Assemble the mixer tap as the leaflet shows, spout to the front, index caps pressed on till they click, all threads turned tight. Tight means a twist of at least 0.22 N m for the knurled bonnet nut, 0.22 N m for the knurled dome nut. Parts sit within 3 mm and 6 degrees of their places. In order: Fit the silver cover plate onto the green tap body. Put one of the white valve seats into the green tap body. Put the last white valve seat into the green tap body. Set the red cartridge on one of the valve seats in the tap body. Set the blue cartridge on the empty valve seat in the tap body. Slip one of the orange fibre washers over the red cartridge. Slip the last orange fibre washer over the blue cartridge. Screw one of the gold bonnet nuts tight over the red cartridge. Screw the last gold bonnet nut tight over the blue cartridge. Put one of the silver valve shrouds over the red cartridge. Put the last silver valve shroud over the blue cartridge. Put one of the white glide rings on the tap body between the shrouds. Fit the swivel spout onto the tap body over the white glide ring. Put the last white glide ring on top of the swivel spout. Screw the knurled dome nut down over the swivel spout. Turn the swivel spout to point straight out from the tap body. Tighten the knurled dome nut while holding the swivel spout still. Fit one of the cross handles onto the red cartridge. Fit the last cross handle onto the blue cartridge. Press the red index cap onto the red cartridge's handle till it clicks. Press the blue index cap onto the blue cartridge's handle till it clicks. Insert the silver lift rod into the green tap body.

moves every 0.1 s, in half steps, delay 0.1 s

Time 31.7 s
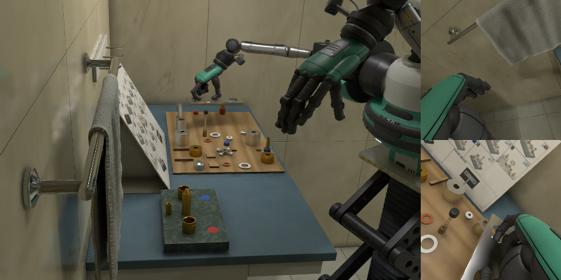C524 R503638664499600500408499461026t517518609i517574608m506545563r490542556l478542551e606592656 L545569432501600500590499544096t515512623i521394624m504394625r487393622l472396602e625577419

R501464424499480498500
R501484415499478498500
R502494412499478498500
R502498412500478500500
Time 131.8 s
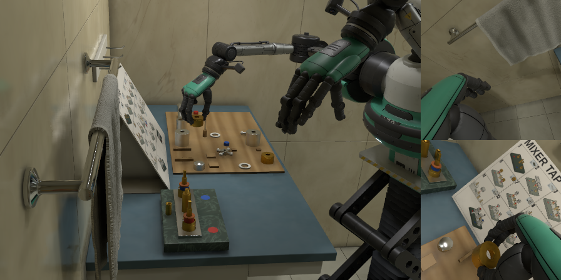C524 R495630589500600500420500440034t515522624i523572626m506571625r490543556l478542550e584585652 L545569432501600500590499544096t515512623i521394624m504394625r487393622l472396602e625577419

R499498392500468500500t502518496m499492498
R499498392500468500500t502520495i499490498m499491498
R500500394500470500500
R500498394498470501500e435476452
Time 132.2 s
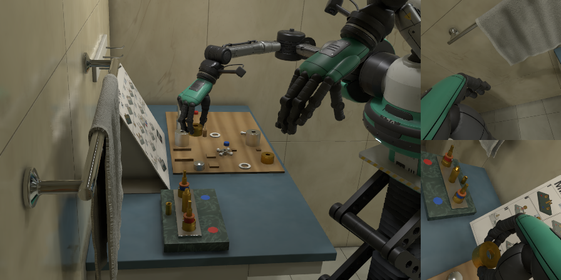C524 R495629567500600501436501423034t515522624i523572625m506571625r490543556l478542550e570582644 L545569432501600500590499544096t515512623i521394624m504394625r487393622l472396602e625577419

R500498394498470501500e437476444
R497496393498470501500e438476436
R499500392500470500500t502518495m500492497e439484429
R499498392498468501500e443486423
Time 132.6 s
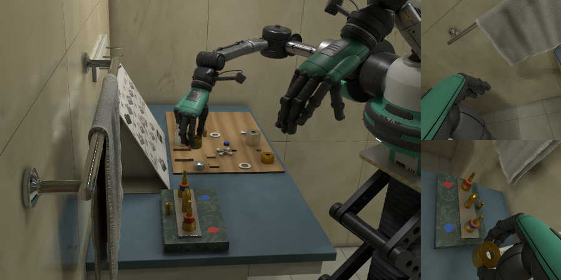C524 R495629544500600501455500411034t515522624i524572626m506571625r490543556l478542550e556577632 L545569432501600500590499544096t515512623i521394624m504394625r487393622l472396602e625577419

R500500394498468501500e447492417
R499496392498470501500e454492413
R500498394500470500500t501520495i499489497
R499498392498470501500
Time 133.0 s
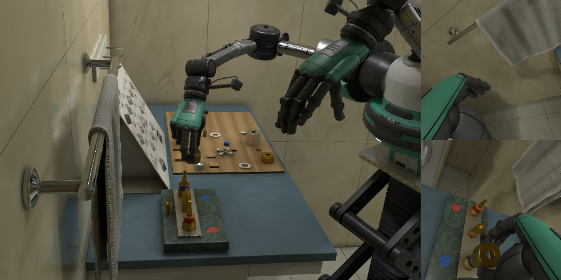C524 R494629521500600500476500403034t515522624i524572626m506571625r490543556l478542550e544575615 L544569432501600500590499544096t515512623i521394624m504394625r487393622l472396602e625577419

R499500392498470501500
R497498393499470503500t502521495m500491497
R498498399501472502500e486510387
R500500409500474500500e496506391
